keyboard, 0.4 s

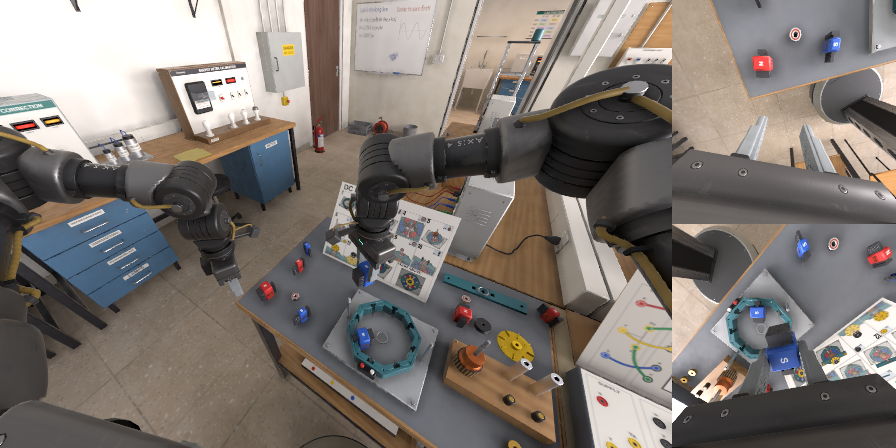R 75 440 346, 0 100 0, -47 0 88, 38. L -261 495 345, 0 100 0, 50 0 -87, 46. Base. Camera 691, 0 65 76, 100 0 0

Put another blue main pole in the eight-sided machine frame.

R> x10 B 0 0 -10.6
